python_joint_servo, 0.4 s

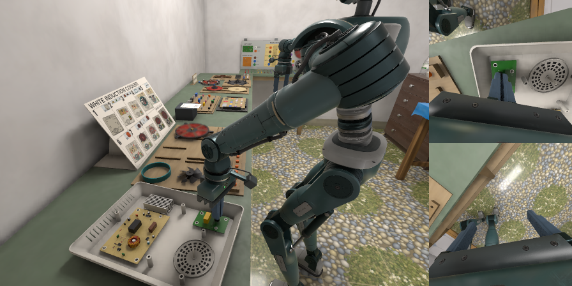R joints 113 66 -119 122 -86 79 -127, 377 -282 983, 0 0 -100, 0 -100 0, 110. L joints 74 118 -117 118 -105 50 10, 153 518 825, 0 1 -100, -11 99 1, 3. Torso joints 425. Base. Camera -131 849 1275, 58 -66 -47, -75 -66 -1
right.servo_j([1.977, 1.154, -2.075, 2.126, -1.501, 1.377, -2.218])
right.gripper.move(0.110)
left.servo_j([1.286, 2.058, -2.036, 2.061, -1.832, 0.878, 0.176])
left.gripper.move(0.003)
torso.move(0.425)
base.move(0.000, 0.000, 0.000)

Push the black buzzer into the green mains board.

right.servo_j([1.977, 1.148, -2.074, 2.124, -1.499, 1.378, -2.213])
left.servo_j([1.285, 2.022, -2.077, 2.030, -1.844, 0.835, 0.191])
left.gripper.move(0.007)
